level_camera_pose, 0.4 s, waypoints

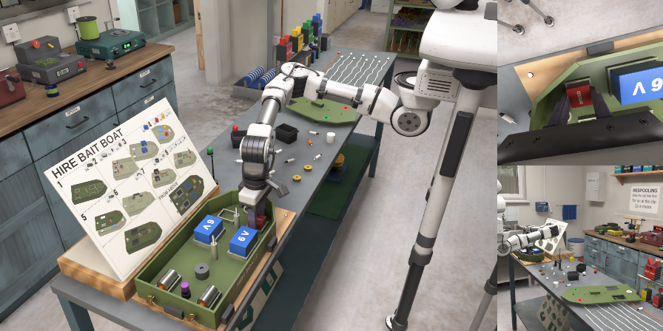R 9 743 868, 1 100 0, -45 0 -89, 37. Base. Camera 790, -1 55 84, 100 2 0
R502686467501600500455500411037 B500500500

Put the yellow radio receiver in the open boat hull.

R502686467500600500455500411047
